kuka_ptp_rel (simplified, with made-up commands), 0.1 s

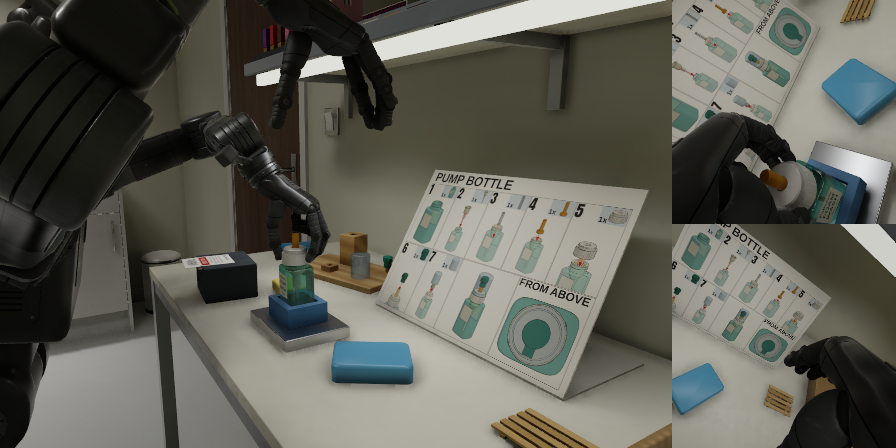R joints 156 68 -92 104 -79 103 -143, 395 -348 360, 0 0 -100, 100 0 0, 96, tips 15 -12 123, 21 106 124, 4 106 125, -13 107 122, -28 104 102. L joints 118 15 -91 109 76 -70 66, 442 -89 139, -1 -2 -100, -83 55 0, 39, tips 16 -18 124, 24 -72 125, 6 -73 126, -9 -40 61, -21 -39 55. Torso joints 182. Base. Camera 175 -870 347, 39 90 -19, 92 -40 -1

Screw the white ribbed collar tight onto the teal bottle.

L: PTP_REL {A1 -2.34, A2 1.17, A3 1.82, A4 -2.00, A5 5.17, A6 2.52, A7 -14.05}
L: GRIP(24.4)
